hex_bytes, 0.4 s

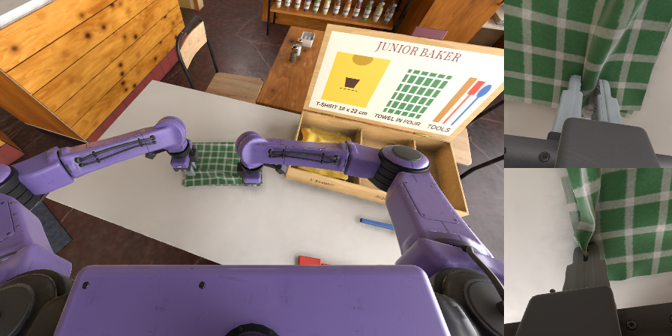R 1 624 299, 0 100 2, 0 -2 100, 3. L -222 624 348, 0 100 0, 0 0 -100, 16. Base. Head 0 60. Camera 640, 0 87 50, 100 0 0

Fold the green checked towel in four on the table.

800800800800800800FA6800800800800800800F26800800800800800
